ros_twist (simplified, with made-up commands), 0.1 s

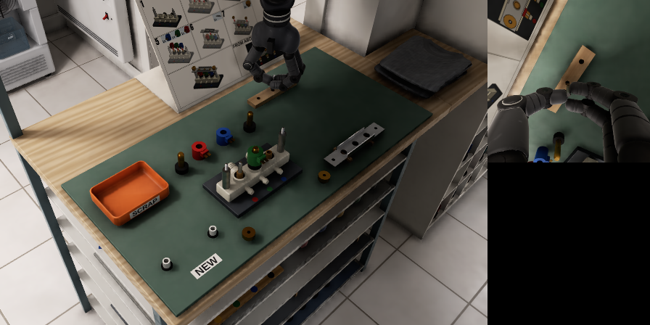R 874 -264 49, -1 -5 -100, -92 -40 3, 0, tips 0 -13 158, 15 10 161, -15 5 158. Base. Camera 297 534 785, 44 -54 -72, -75 -66 4

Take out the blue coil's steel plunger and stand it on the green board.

twist: {linear: {x: 0.006, y: -0.004, z: -0.028}, angular: {x: 0.05, y: -0.04, z: 0.00}}
gripper: {position: 0.000}
thumb: {thumb_x: 0.000, thumb_y: 0.000, thumb_z: 0.000}
index: {index_x: 0.000, index_y: 0.000, index_z: 0.000}
middle: {middle_x: 0.000, middle_y: 0.000, middle_z: 0.000}
cmd_vel: {linear: {x: 0.000, y: 0.000}, angular: {z: 0.00}}
